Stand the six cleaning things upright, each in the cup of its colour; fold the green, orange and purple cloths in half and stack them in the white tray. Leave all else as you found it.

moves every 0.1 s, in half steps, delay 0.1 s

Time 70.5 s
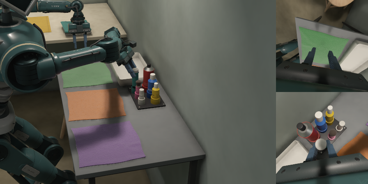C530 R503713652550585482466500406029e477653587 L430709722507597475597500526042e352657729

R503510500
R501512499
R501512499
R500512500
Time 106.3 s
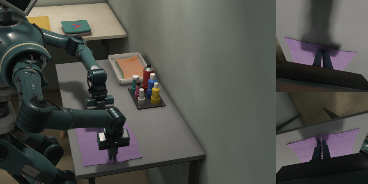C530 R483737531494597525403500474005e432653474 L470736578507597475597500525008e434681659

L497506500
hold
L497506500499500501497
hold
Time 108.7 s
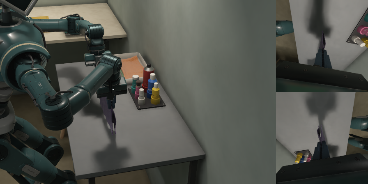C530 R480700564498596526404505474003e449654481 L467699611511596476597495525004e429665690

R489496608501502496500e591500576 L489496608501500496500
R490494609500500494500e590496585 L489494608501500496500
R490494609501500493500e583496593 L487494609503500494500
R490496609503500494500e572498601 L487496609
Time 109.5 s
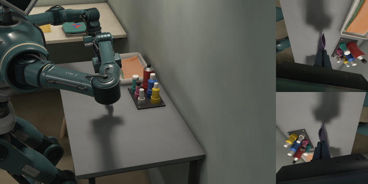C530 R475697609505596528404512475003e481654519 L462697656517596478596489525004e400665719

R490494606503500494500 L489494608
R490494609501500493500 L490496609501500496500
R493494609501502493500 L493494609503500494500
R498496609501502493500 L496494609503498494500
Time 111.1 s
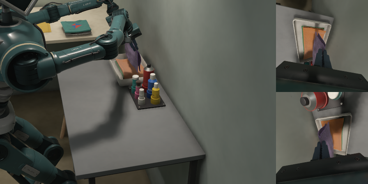C530 R504693685533587536412543477003e475650590 L492694732546587485588458522003e396663721

R527500509 L523498511
hold
hold
hold
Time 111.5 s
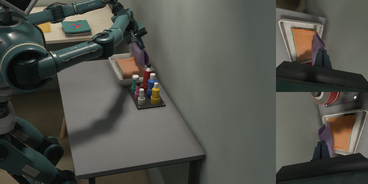C530 R510693688537585537414547478003e472651594 L498694735550586487586453522003e401663719

hold
hold
R511512500500500497500 L513508504501500499500
R520526500 L524520506501502496500
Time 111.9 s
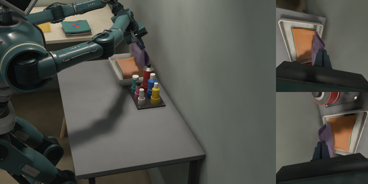C530 R511693688537585537415547478003e472651594 L498694735550586487586453522003e401663719

R523546502500500494500 L528540508503502494500
R518560501500502494500 L523554508503500494500
R496564496 L500562503
R473562491 L474560495
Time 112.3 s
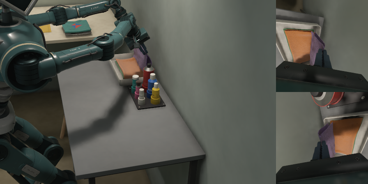C530 R514700688540584537416549478003e471655595 L503699736552584487585451521003e405665716

R457556487 L453554491500500500500
R450550486 L447550489
R449548484499500501500 L446548487499500501500
R449550484499500504500 L445548489499500504500
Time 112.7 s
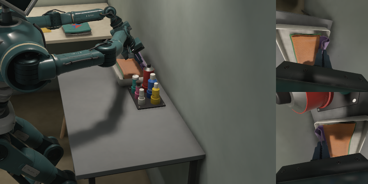C530 R507713686540584537416550479003e474660591 L496713735553584487584450521003e395672720

R449550484497500506500 L445548489497500506500
R450550486497500506500 L447546489
R456544488 L454540490500500503500
R466536490 L462534491
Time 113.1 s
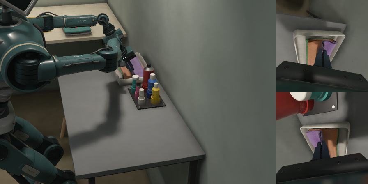C530 R496723684537585536414547478003e475664589 L485722732551585486585453522003e384677723

R473530491 L470528494
R479524493499500499514 L477524495499500499515
R487514496499500499512 L487514499499500499512
L494506497
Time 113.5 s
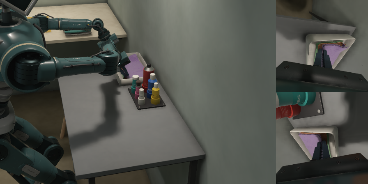C530 R490730682537585536414547478008e475667588 L479728731551585486586453521009e378678724

hold
hold
hold
R496490499 L496490499
R489478497 L489476497
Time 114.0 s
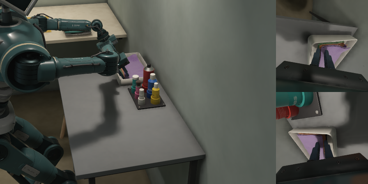C530 R490730682538585536414547478015e475668588 L478729730551585486586453521015e377679724

R480460495 L479458496
R470446491 L470448491499500501500
R463440484500500506500 L463442484499500507500
R454444473497500511527 L454444476497500511527
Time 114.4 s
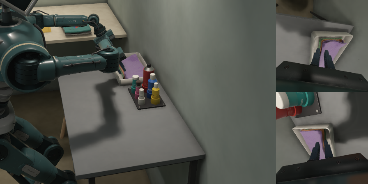C530 R485721680537586536414547478015e476663587 L473720729550585486586454522015e372675726

R447452457495500520500 L444448463495498520500
R436454448492500526500 L435454452494498527500
R433454442491500530500 L431454448494500530500
R432454441492500531500 L431454448492500531500
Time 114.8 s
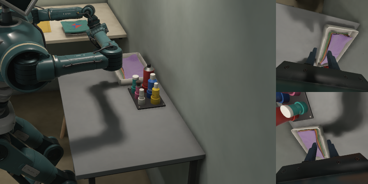C530 R473711671524591533408533476039e480658581 L461710721537591483592468524039e367670728

R436456445492500528500 L434456451491500530500
R442460448494500527500 L439458453491500527500
R457470461495498520500 L454468467493500519500
R473482477496498513500 L471480478496500513500
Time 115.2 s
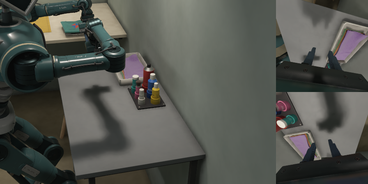C530 R460702660506596528404513475042e483655574 L448701711519596478596487525042e365665729

R487492490 L487492490
hold
R499500499
hold
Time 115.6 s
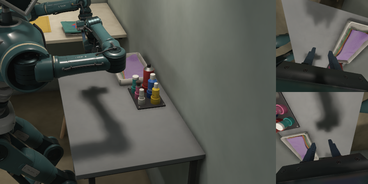C530 R458700657502596527404510474042e484655572 L445699709515596477596491525042e365664729

hold
hold
hold
hold
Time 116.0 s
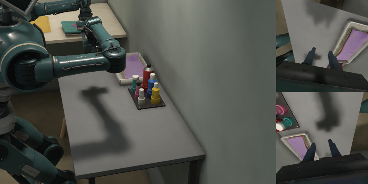C530 R458700657502596527404510474042e484655572 L445699709515596477596491525042e365665729

hold
hold
hold
hold
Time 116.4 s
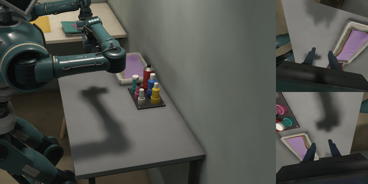C530 R458700657502596527404510474042e484655572 L445699709515596477596491525042e365665729

done
